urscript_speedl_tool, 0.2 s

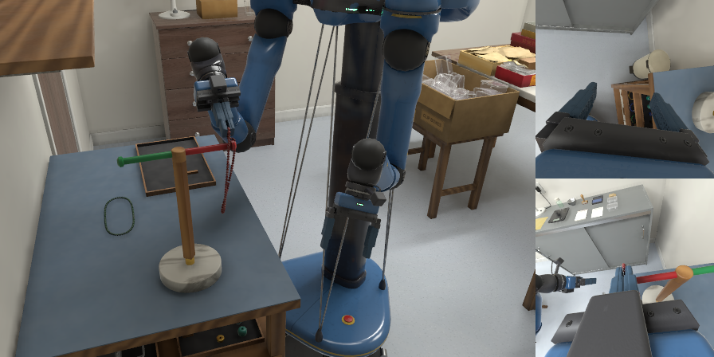R -88 416 935, 28 50 -82, -95 0 -32, 4. L 181 691 877, -23 87 -44, -97 -25 0, 94. Base. Camera 777, 0 50 87, 100 0 0

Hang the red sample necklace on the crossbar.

speedl(in_tool([-0.006, 0.077, 0.002, 0.00, 0.00, 0.00]), a=5) # right
rq_move(255) # right
speedl(in_tool([0.000, 0.000, 0.000, 0.00, 0.00, 0.00]), a=5) # left
rq_move(1) # left
set_base([0.000, 0.000, 0.00])
